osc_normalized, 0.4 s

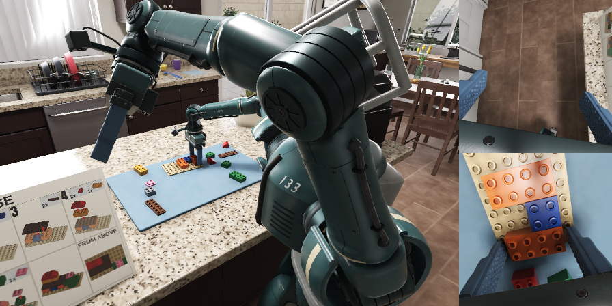R 288 -642 41, 1 0 -100, 37 -93 0, 72. L 433 96 451, 39 50 -78, 28 -87 -41, 110. Base. Camera 300 500 646, -13 -88 -46, -99 14 1

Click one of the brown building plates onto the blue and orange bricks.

[-0.233, -0.103, 0.197, 0.000, 0.000, 0.000, -0.32, 0.000, 0.000, 0.000, 0.000, 0.000, 0.000, -1.00, 0.000, 0.000, 0.000]
